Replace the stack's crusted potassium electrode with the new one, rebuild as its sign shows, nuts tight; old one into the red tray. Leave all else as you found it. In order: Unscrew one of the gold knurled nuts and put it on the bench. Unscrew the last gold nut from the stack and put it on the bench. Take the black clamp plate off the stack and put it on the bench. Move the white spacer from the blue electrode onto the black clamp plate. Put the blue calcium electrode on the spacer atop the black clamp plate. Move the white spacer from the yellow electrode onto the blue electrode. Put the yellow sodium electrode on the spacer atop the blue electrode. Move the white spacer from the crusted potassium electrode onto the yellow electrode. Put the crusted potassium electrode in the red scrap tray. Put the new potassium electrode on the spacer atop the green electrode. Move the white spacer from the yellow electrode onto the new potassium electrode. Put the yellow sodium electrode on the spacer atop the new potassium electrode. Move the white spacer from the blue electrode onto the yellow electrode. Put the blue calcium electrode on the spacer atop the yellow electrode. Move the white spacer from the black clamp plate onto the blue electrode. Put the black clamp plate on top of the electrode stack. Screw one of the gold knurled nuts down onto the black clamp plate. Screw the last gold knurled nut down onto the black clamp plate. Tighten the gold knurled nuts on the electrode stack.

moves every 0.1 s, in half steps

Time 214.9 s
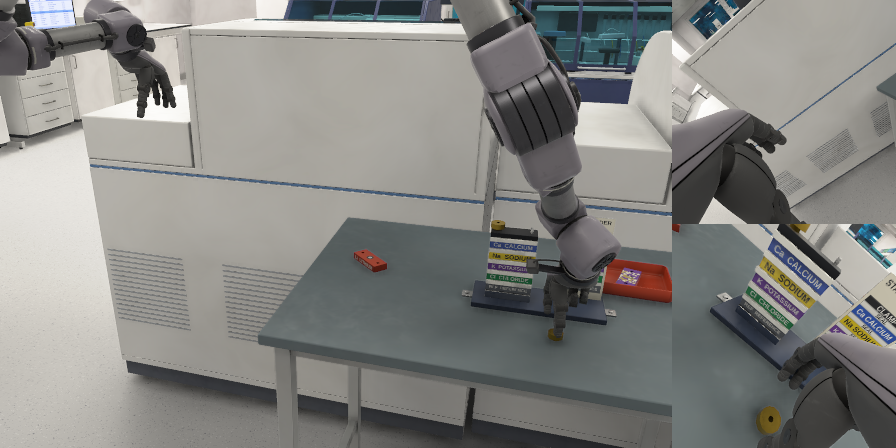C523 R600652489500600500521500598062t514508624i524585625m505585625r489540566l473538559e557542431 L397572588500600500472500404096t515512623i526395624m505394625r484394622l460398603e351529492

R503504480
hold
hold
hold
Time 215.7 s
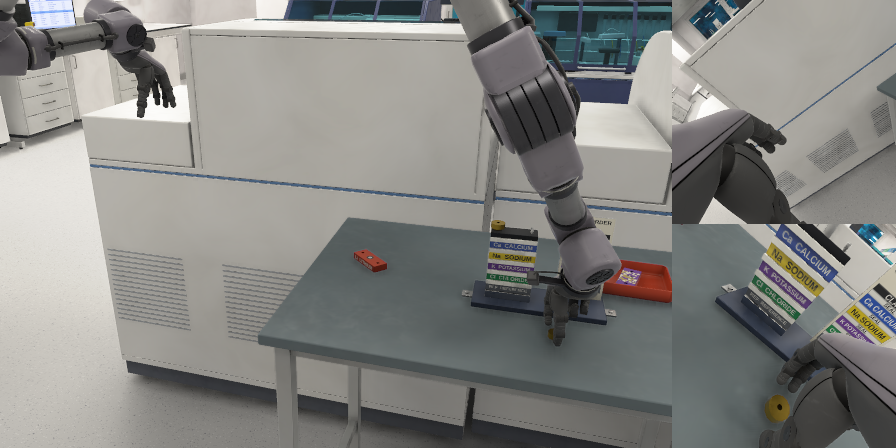C523 R600656488500600500521500598048t515515624i523578625m505579625r489540566l473538559e558542434 L396572588500600500472500404096t515512623i526395624m505394625r484394622l460398603e351529492

R500512500t500511500i499489500m500489500
Rt500510500i499489500m500489500
Rt500509500i499492500m500489500
R502500499t500504500i500495500m500495500
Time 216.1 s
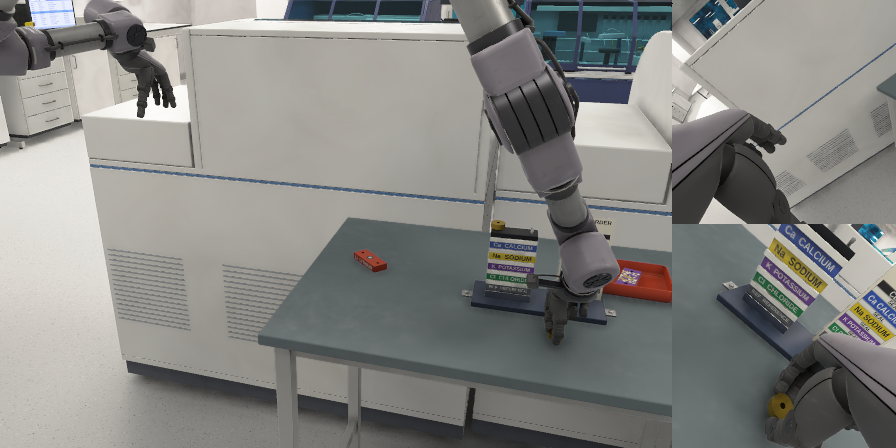C523 R600657488500600500521500598023t515527624i522566626m505565626r489540566l473538559e558543436 L397572588500600500472500404096t515512623i526395624m505394625r484394622l460398603e351529492

Rt500503500i500496500m500496500
R502498499t501509498i500494499m500495498
R500486500500496500500t503530488i499485494m500485493r500500498l500500498
R500470500500492500500t505538482i498481492m500482490r500500497
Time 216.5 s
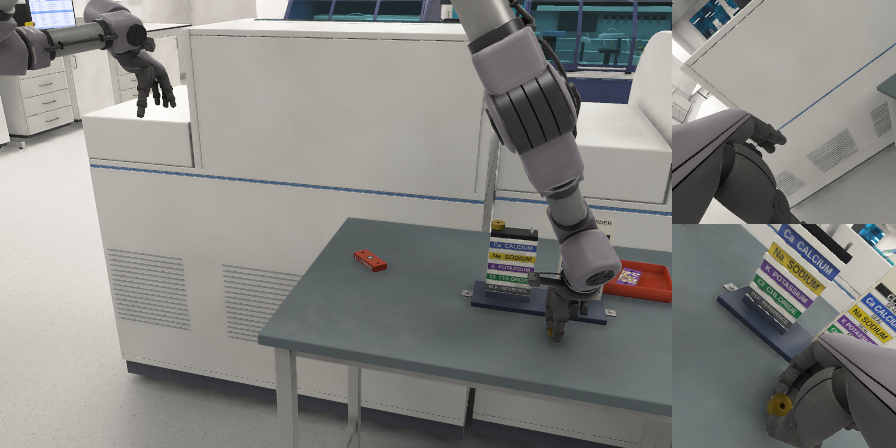C523 R600656488500600500519500598019t515530624i522564625m505563625r489540565l473538558e559543435 L396572588500600500472500404096t515512623i526395624m505394625r484394622l460398603e351529492

R501452502500484500500t503530487i499485494m500486493r500500497l500500497
R501436504500476500500t502523492i499487496m500488495r500500497
R500426507500468500500r500500497l500500498
R499424513501464502500t503524491r500500497l500500498
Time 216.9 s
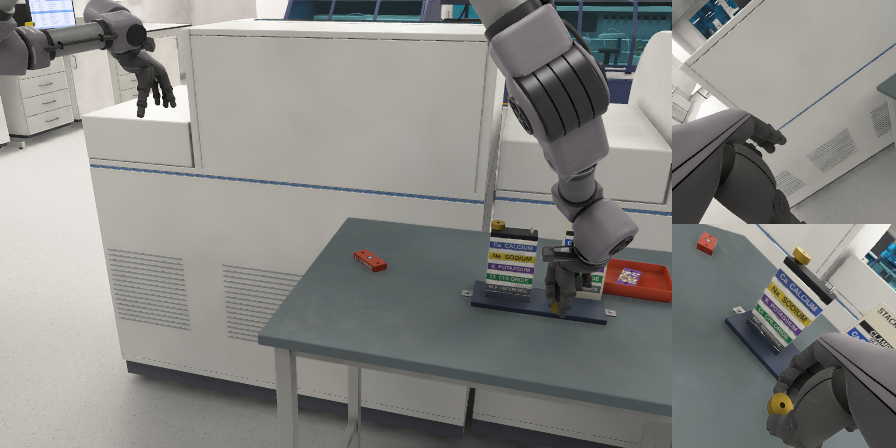C523 R600642489501600500501500600019t515530624i522564625m505563625r489540561l473538556e563536425 L397572588500600500472500404096t515512623i526395624m505394625r484394622l460398603e351529492

R497424520501456502500r500501497l500500498
R497420527501446502500t503523492m500490496r500501497l500501498
R495420535498434501500t503521493i499487496m500491496l500501498
R493424546498422501500t503520493i499488496r500501498l500501498
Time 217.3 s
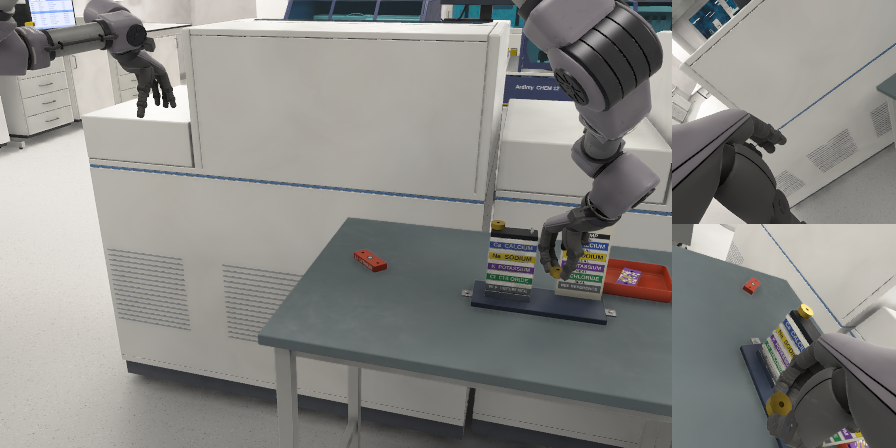C523 R599626495501600499460501592018t515530624i522564625m505562625r488541557l473539553e574526422 L397572588500600500472500404096t515512623i526395624m505394625r484394622l460398603e351529492

R494430561501410502500l500501498
R493440571501400502500t503519493r500501499
R494452578500396503500r500501499l500501499
R492466579500398503500
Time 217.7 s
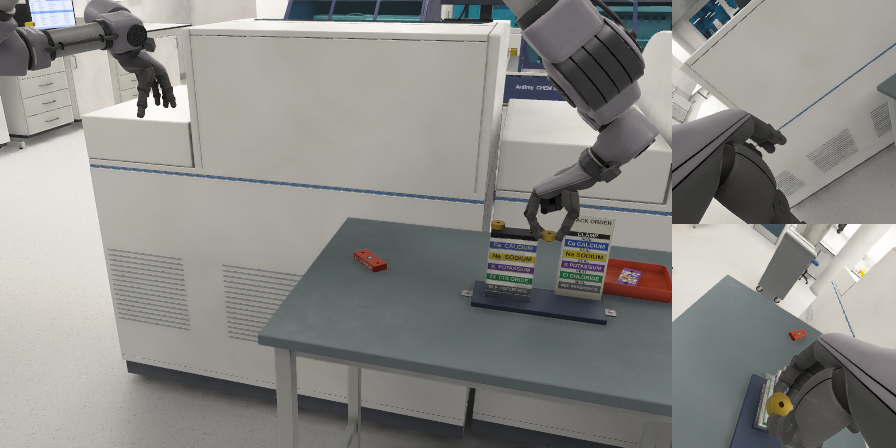C523 R598615508501600500410501544019t515529623i522564625m505562624r488543556l472540551e578530439 L397572588500600500472500404096t515512623i526395624m505394625r484394622l460398603e351529492

R491476577500402503500t503521493
R489486571498408501500t503523492i499487496m500491496
R491500553498414501500
R491510533498418501500
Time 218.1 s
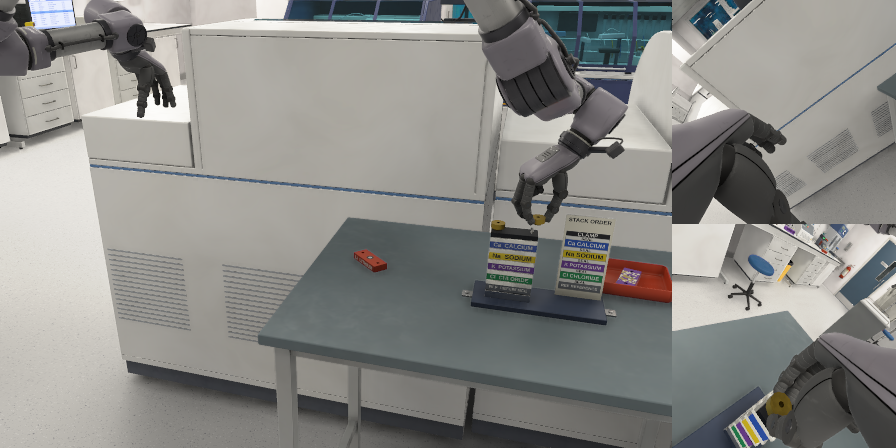C523 R597613520500600500402500481018t515530623i522564625m505562624r488543556l472540551e571538470 L397572588500600500472500404096t515512623i526395624m505394625r484394622l460398603e351529492

R493512517498432501500
R495510511498452501500
R498506504498474501500
Rt502519494i499488496m500493497
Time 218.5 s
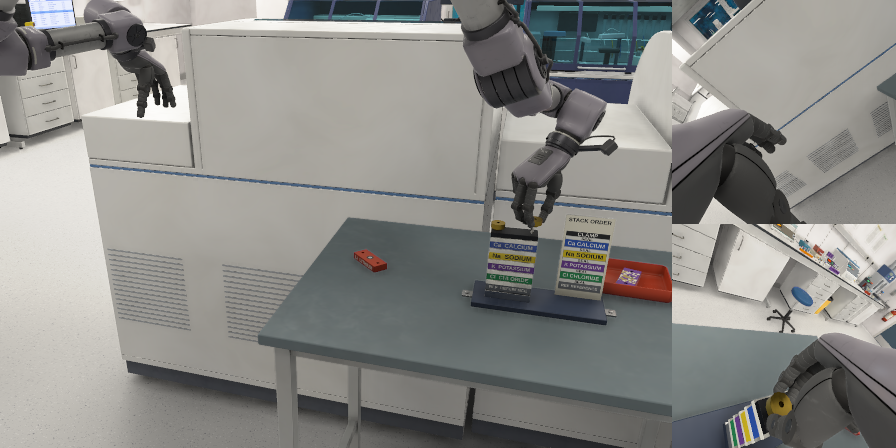C523 R596614522499600500411499454018t515530623i522564625m505562624r488543556l472540551e565538484 L397572588500600500472500404096t515512623i526395624m505394625r484394622l460398603e351529492

Rt502516495i499490497m500494498
Rt502514496i499491497m500495498
hold
Rt502515496
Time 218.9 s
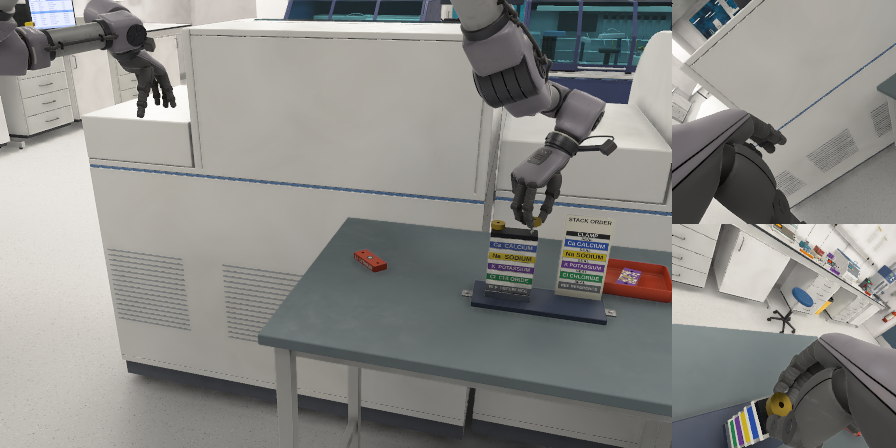C523 R596614522499600499411499454019t515529624i522564625m505562625r488543556l472540551e565538484 L397572588500600500472500404096t515512623i526395624m505394625r484394622l460398603e351529492

R498502501t502517495i499490497m500494498
R498506501500502497500t503519494i499489497m500493497
R498508501500506497500t503520493
R500510500502512499500t503519494i499489496
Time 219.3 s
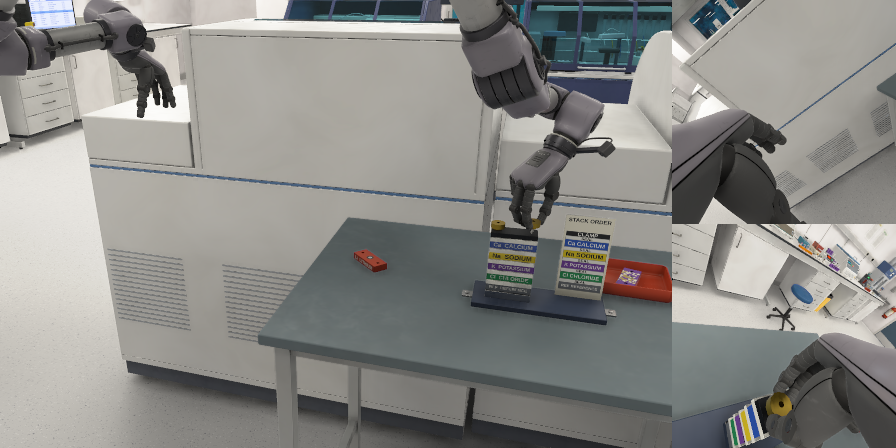C523 R596616522501600500410500456019t515530623i522564625m505562625r488543556l472540551e565539484 L396572588500600500472500404096t515512623i526395624m505394625r484394622l460398603e351529492

R500510500500522500500
R500510500500534500500
R500506500500558500500
R502504499502586499500t503521493i499487496m500491497
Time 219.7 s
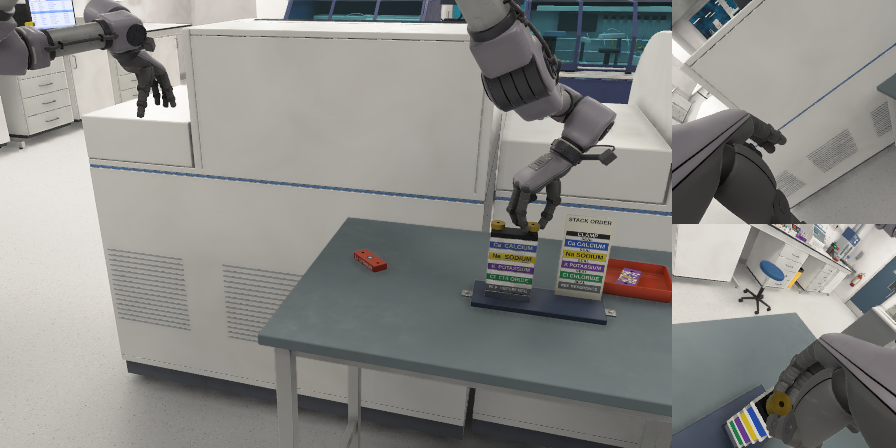C523 R596617522501600499401501488019t515530624i522564625m505562624r488543556l472540551e567538479 L397572588500600500472500404096t515512623i526395624m505394625r484394622l460398603e351529492

R502502499502602499500t503522492
R502500499503610500500t503526490i499484495m500489496
R502500499503612500500t504529488i499483494m500488494
R500502500503610500500t504529488i499482494m500487494
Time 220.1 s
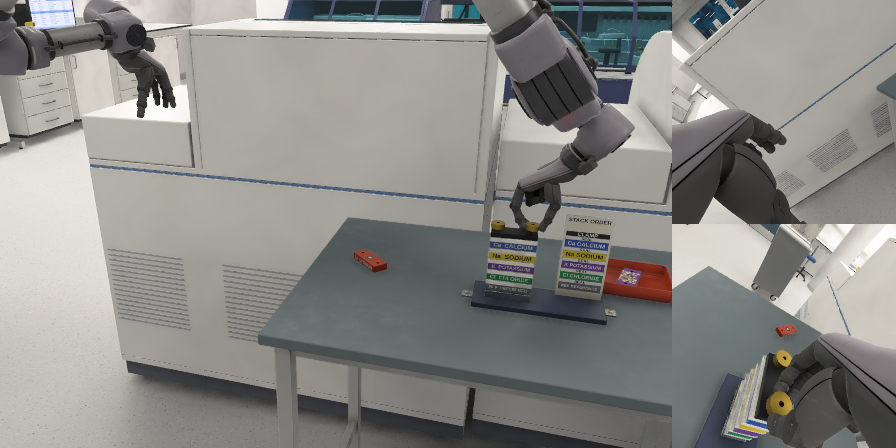C523 R596617522501600499421501561018t515530623i522564625m505562624r488543556l472540551e572538455 L396572588500600500472500404096t515512623i526395624m505394625r484394622l460398603e351529492

R500502500503612500500t504528489i499483494m500488495
R499502498502608499500t504527490m500489496
R500502500502604499500t504525490i499485495m500490496
R500502500503602498500t503524491i499486495m500491496
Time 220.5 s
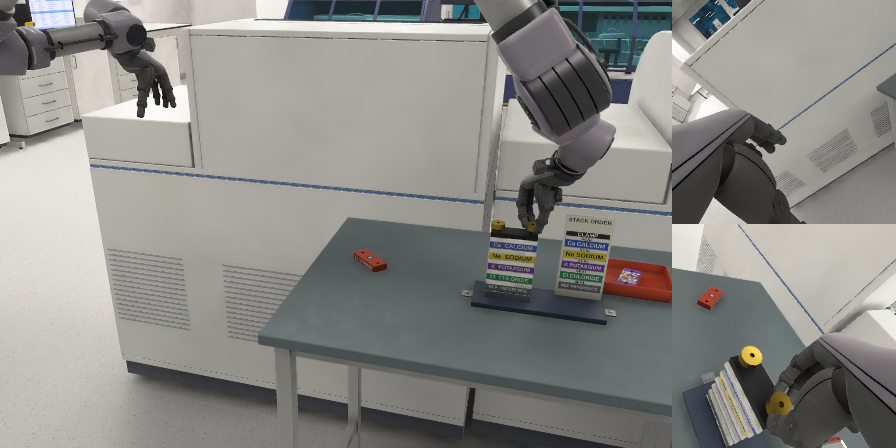C523 R596618522499600499485501599018t515530624i522564625m505562624r488543556l472540551e568537435 L397572588500600500472500404096t515512623i526395624m505394625r484394622l460398603e351529492

R498500501503596498500t503522492i499487496m500492497
R498500501503580498500t503521492
R500500503500560497500t503521493m500492497
R500498503500534497500i499488496
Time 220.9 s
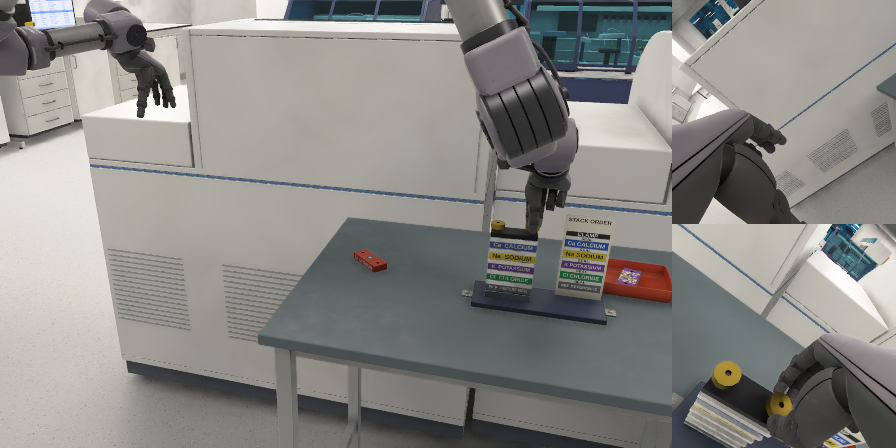C523 R595617522500600500536500593018t514529624i522564625m505562625r488543556l472540551e555543430 L397572588500600500472500404096t515512623i526395624m505394625r484394622l460398603e351529492

R500494503t504521493
hold
R501496502
hold
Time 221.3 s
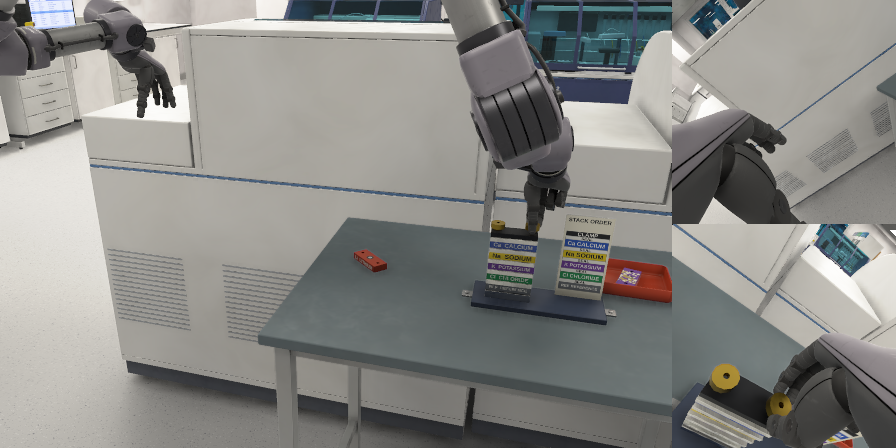C523 R596617522500600500538500593019t514529624i522564625m505562625r488543556l472540551e553544430 L396572588500600500472500404096t515512623i526395624m505394625r484394622l460398603e351529492

hold
Rt503515496i499492498m500495498
Rt501504499i500498499m500498499
Rt500499500i500501500m500501500
hold
R506500508i500501500m500501500
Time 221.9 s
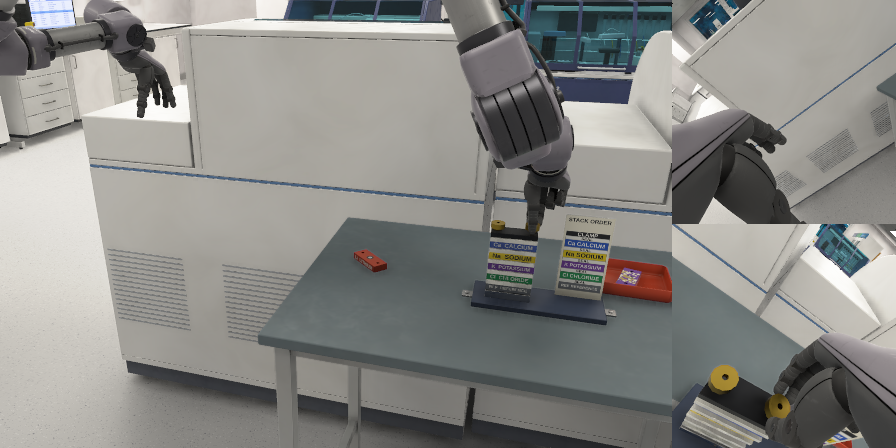C523 R596617523501600500538499593023t514526624i522565625m505563625r488543556l472540551e553543430 L397572588500600500472500404096t515512623i526395624m505394625r484394622l460398603e351529492

R507504517t500500499i500501500m500501500
R497502531500498500500t500499499i500504500m500504500
R485500542500496500500t501498499i501507500m500508500r500499503l500499503
R489500547500496500500t503501499i501509500m500510500r500497506l501498505
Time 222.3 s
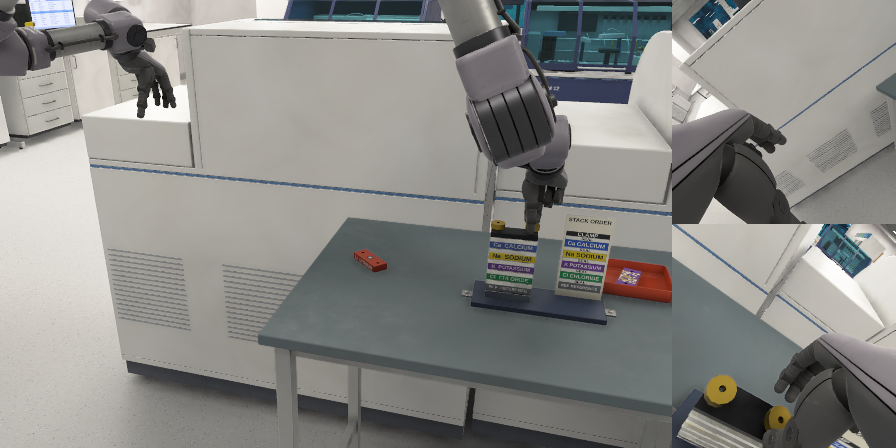C523 R595617527500600500536500593039t512514624i522569625m505568625r488543556l472540552e552546435 L397572587500600500472500404096t515512623i526395624m505394625r484394622l460398603e351529492

R504500548500496500500t503505500i501506500r500498507l501498506
R529498534502494499500t501508500r500499506
R542498515502494499500t499509500r500500504l500500503
R544500489500494500500r500500503l500500502
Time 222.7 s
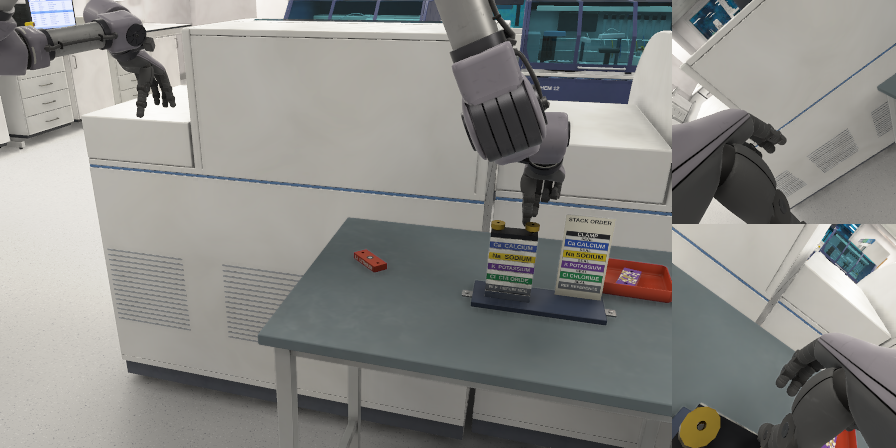C523 R599617534500600501533499594040t518520624i523575625m505575625r489540564l473538558e554547442 L396572588500600500472500404096t515512623i526395624m505394625r484394622l460398603e351529492

R534502471t496502500
R512502462500496500500t499499500
R492502461500494500500t499497500
R473502472500494500500
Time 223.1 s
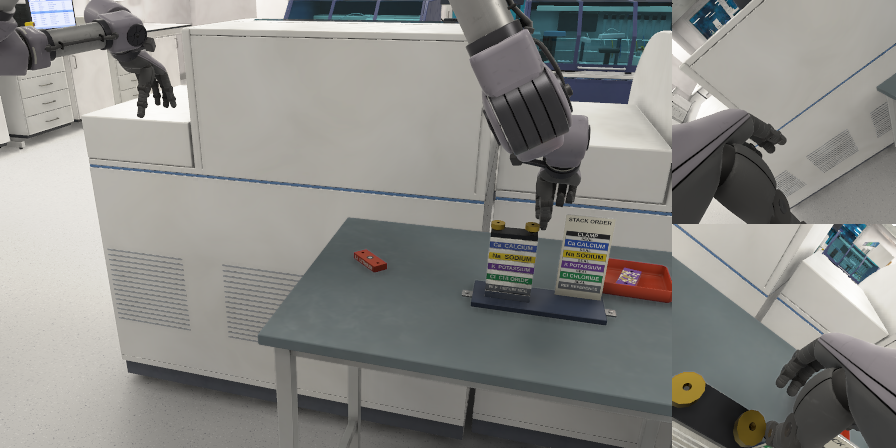C523 R602617528500600500530500595038t514522624i523575625m505575625r489540566l473538559e558543437 L397572588500600500472500404096t515512623i526395624m505394625r484394622l460398603e351529492

R461502486500496500500t501496500
R457500508500496500500t503496501
R460500526500496500500
R478500542501496502500t505503500
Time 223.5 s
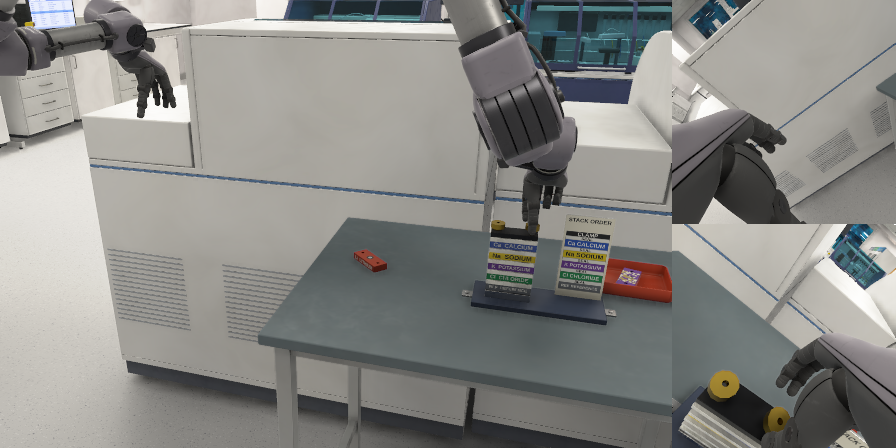C523 R595618527501600500526500596048t513512625i523575625m505575625r489540566l473538559e554545435 L397572587500600500472500404096t515512623i526395624m505394625r484394622l460398603e351529492

R499500544501496502500t504507500
R525498536500494500500t502509499
R539496521t499510499
R543496499499494498500
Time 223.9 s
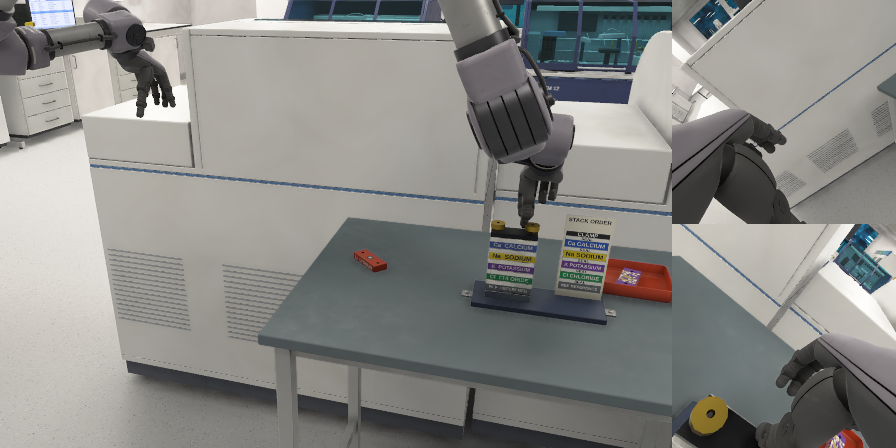C523 R597618534500600500523500597039t521520624i523575625m505575625r489540566l473538559e555546442 L396571588500600500472500404096t515512623i526395624m505394625r484394622l460398603e351529492

R538500478t495503500
R518502466500494500500t497499500
R497502461t498497500
R478500469500496500500t499495500
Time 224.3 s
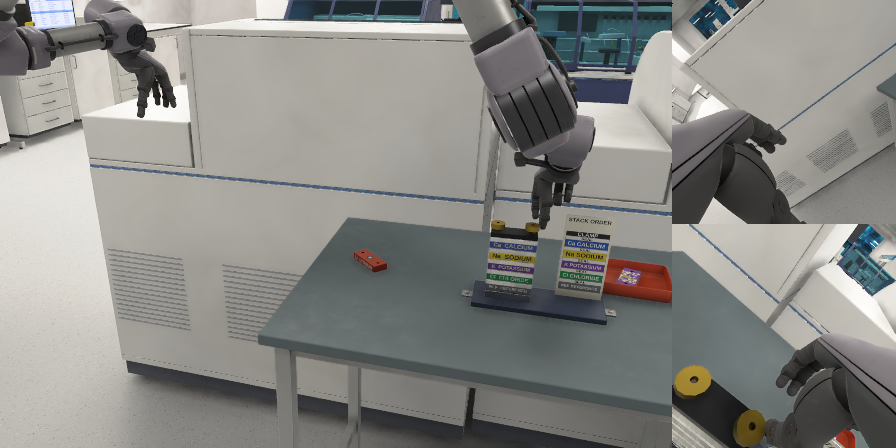C523 R602617528501600500520500598036t515523624i523575625m505575625r489540566l473538559e560542438 L397572588500600500472500404096t515512623i526395624m505394625r484394622l460398603e351529492

R462502480500496500500t500495501
R455502502501494502500t502496501
R457502523501496502500t504498501
R474500540501496502500t505502500
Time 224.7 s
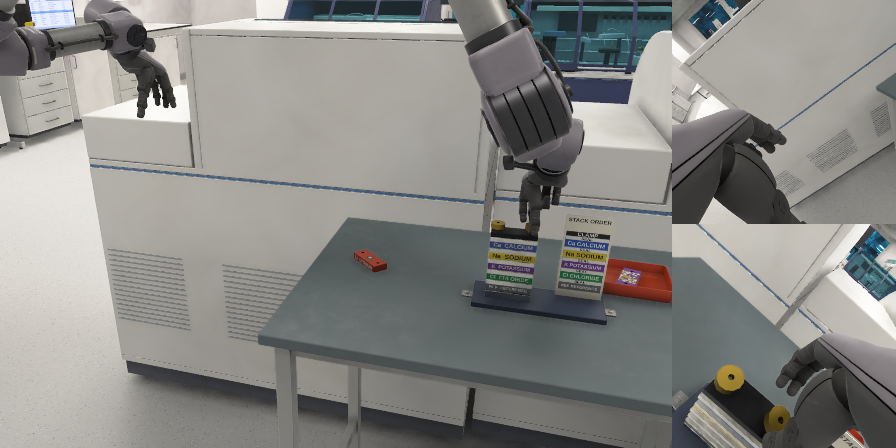C523 R594618527500600499516500599047t512512625i523575625m505575625r489540566l473538559e556544435 L397572587500600500472500404096t515512623i526395624m505394625r484394622l460398603e351529492

R495498545502496499500t505506500
R520496539502494499500t502509500
R536496526t499510499
R545496505500494500500t496508499
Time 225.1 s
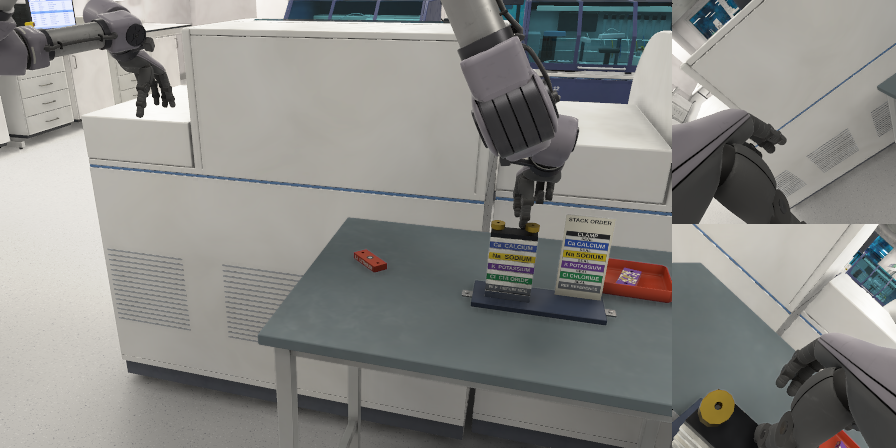C523 R596618534500600500513500599040t521520625i523575625m505575625r489540566l473538559e557545442 L396571588500600500472500404096t515512623i526395624m505394625r484394622l460398603e351529492

R542500483499494498500t494503499
R523500467499494498500t495499500
R502500462500494500500t497498500
R481500467t499497500
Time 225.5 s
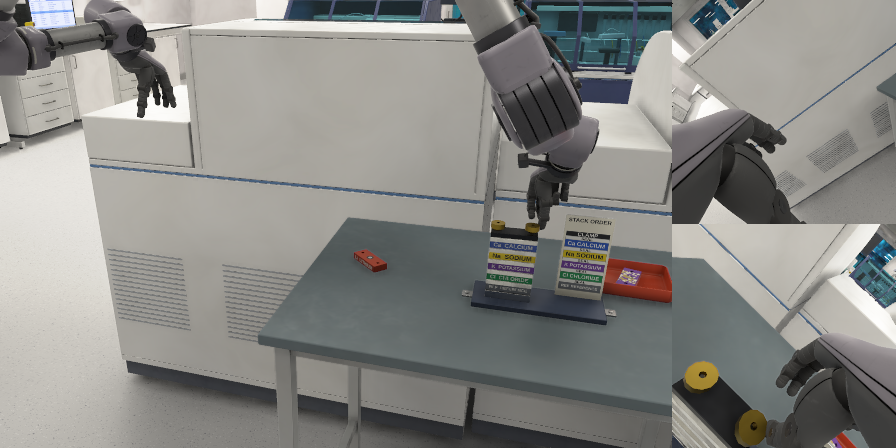C523 R601617529501600500509500600035t514524623i523575625m505575625r489540566l473538559e562542438 L397572588500600500472500404096t515512623i526395624m505394625r484394622l460398603e351529492

R465502478500496500500t500494501
R454504498501496502500t502494501
R455502517501496502500t505497501
R472500537501496502500t506502500
